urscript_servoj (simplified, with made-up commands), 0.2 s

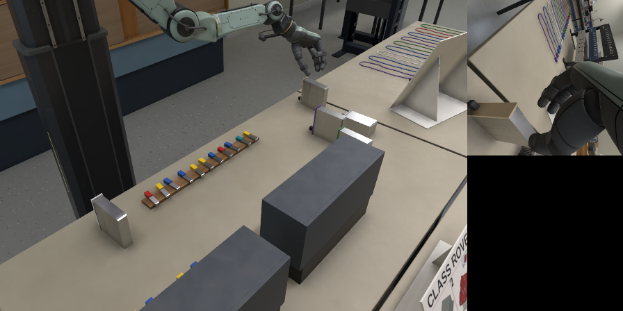R joints -79 36 56 -29 -51 -10, 323 716 153, 57 -4 -82, 6 100 0, 45, tips 19 24 149, 31 88 150, 8 88 150, -14 48 79. Torso joints 767. Base. Camera 1099 -402 754, -59 54 -60, 68 73 0
servoj([-1.3730, 0.6300, 0.9817, -0.4978, -0.8880, -0.1808])
rq_move(155)
set_thumb([0.019, 0.024, 0.149])
set_index([0.031, 0.088, 0.150])
set_middle([0.008, 0.088, 0.150])
set_ring([-0.014, 0.048, 0.079])
set_torso([0.767])
set_base([0.000, 0.000, 0.0000])

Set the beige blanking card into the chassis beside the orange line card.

servoj([-1.3716, 0.6284, 0.9832, -0.4942, -0.8846, -0.1838])
set_thumb([0.020, 0.024, 0.148])
set_ring([-0.014, 0.048, 0.080])
set_base([0.000, 0.000, 0.0001])
